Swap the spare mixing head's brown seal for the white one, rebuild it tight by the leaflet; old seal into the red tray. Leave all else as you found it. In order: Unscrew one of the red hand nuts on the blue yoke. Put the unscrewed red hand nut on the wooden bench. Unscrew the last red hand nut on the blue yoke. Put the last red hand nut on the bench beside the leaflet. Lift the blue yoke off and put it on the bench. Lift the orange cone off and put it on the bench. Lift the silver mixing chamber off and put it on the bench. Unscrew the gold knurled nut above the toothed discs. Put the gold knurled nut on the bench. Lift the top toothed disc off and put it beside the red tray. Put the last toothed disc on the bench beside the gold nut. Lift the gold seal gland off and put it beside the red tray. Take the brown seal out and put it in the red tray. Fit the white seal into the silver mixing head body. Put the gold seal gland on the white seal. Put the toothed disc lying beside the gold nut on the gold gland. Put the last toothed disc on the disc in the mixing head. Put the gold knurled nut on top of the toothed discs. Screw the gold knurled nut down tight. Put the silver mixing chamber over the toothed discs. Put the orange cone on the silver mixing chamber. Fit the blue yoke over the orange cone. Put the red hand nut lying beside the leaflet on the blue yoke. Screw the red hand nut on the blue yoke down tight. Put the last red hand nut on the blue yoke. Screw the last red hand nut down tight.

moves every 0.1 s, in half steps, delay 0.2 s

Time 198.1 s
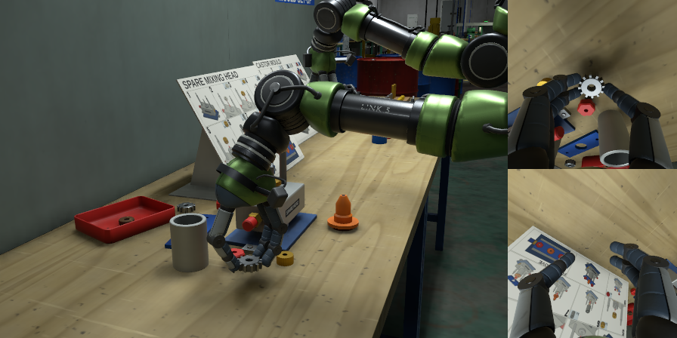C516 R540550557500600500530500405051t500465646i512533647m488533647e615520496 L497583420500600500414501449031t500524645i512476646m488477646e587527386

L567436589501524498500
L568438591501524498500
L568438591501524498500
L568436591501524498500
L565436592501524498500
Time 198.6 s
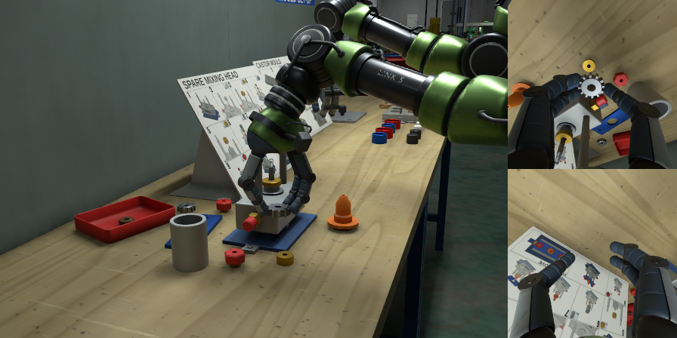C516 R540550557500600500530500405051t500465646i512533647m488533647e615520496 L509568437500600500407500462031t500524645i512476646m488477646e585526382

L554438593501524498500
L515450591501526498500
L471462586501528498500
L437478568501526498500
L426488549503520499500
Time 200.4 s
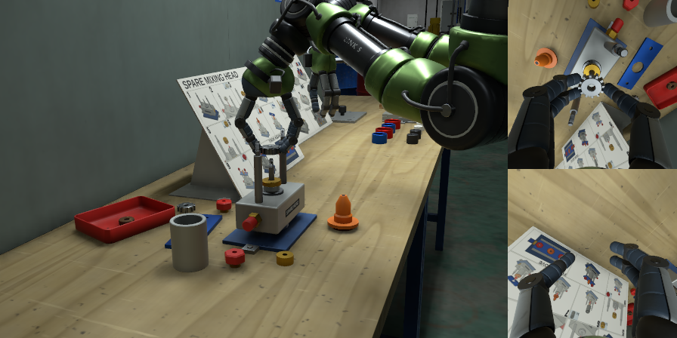C516 R540550557500600500530500405051t500465646i512533647m488533647e615520496 L506552468501600500400501495031t500524645i512476646m488477646e569527402

L501518498
L501522498
L501530498
L503538499
L503538499
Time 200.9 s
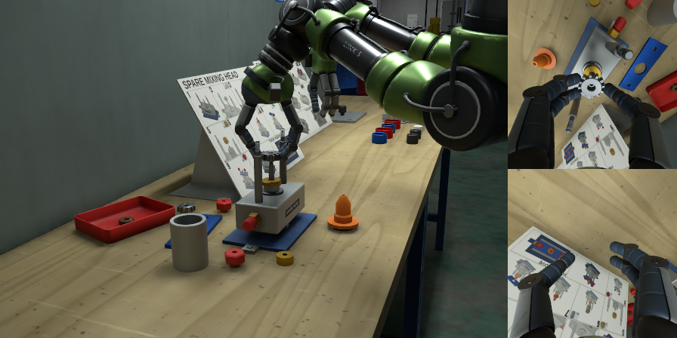C516 R540550557500600500530500405051t500465646i512533647m488533647e615520496 L506556468502600500400502495031t500524645i512476646m488477646e569527401

L503534499
L501526498
L501520498
hold
hold
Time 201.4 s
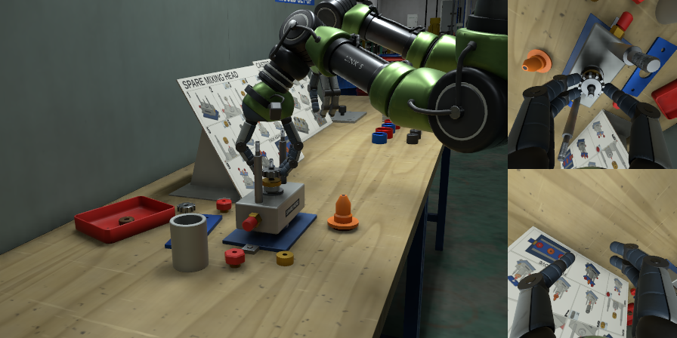C516 R540550557500600500530500405051t500465646i512533647m488533647e615520496 L506564468502600500400502495031t500524645i512476646m488477646e570527399

hold
Lt500494499i500505499m500505499
Lt500498500i500502500m500502500
Lt500501500i500499500m500499500
Lt500502500i500498500m500498500
Lt500503500i500496500m500496500
Lt500504500i500496500m500496500
Lt500510500i500491500m500489500
Li500492500m500491500
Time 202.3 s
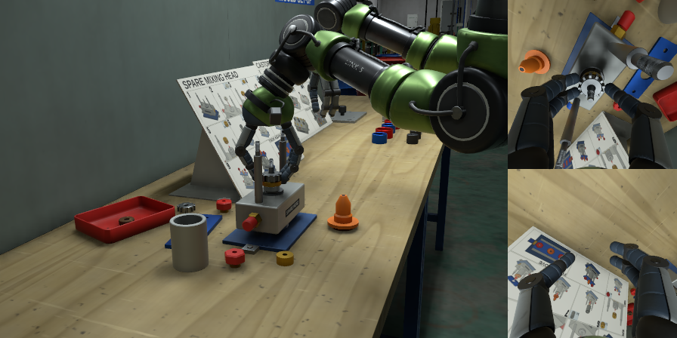C516 R540550557500600500530500405051t500465646i512533647m488533647e615520496 L506565468502600500400502495037t500527645i512473647m488474647e570527399

Lt500507500
hold
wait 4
L503494499
L503472499
L500446500
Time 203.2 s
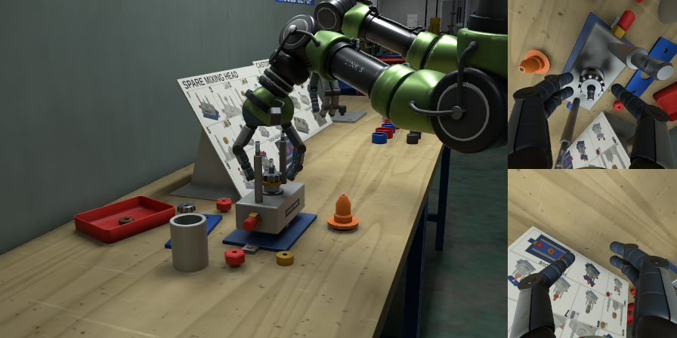C516 R540550557500600500530500405051t500465646i512533647m488533647e615520496 L506565468502600500400502495055t500537645i512464647m488465647e570527399

L495426502
L483420508500502500500
L455438521500504500500
L426466536500508500500
L409508548500510500500
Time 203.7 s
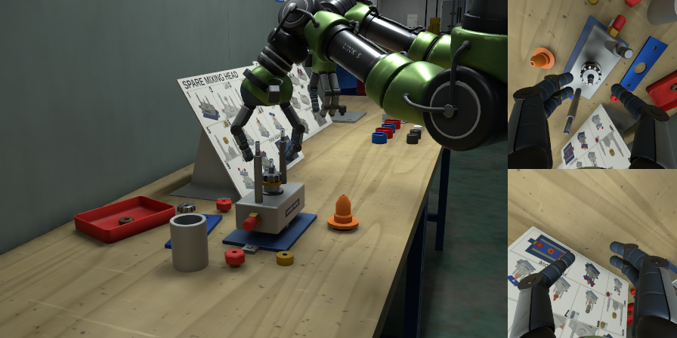C516 R540550557500600500530500405051t500465646i512533647m488533647e615520496 L505554469501600501400501496055t500537645i512464647m488464647e568527402

L408540554500512500500
L417566556499512502500
L423578557501512503500
L427584557501510503500
L428584559501510503500
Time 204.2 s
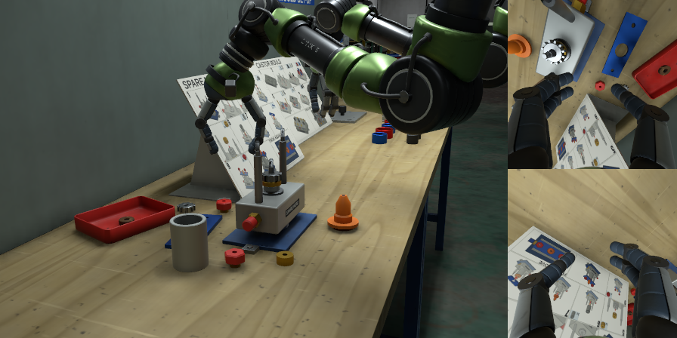C516 R540550558500600500530500405051t500465646i512533647m488533647e615520496 L487556479502600500400502503055t500537645i512464647m488464647e557524414

L428584559501510503500
L429582557501512503500
L437576550502510501500
L447564544502508501500
L461548532504506502500
